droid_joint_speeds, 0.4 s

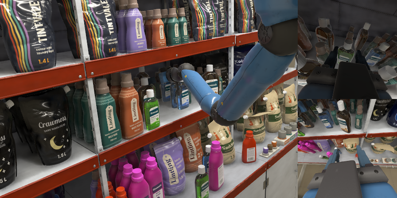R joints 13 16 137 32 -105 -18, 546 -209 550, 72 35 -60, 44 -90 0, 57. L joints -6 35 78 -32 -46 31, 828 221 518, 92 28 -27, 30 -96 0, 57. Torso joints 800. Base. Camera -385 762 810, 89 -37 -28, -40 -91 -8

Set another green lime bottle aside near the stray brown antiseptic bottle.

[0.00, 0.00, 0.01, 0.00, 0.00, 0.00, 0.40, 0.07, 0.29, -0.55, -0.10, 0.26, 0.13, 0.40, 0.000, 0.000, 0.000, 0.000]
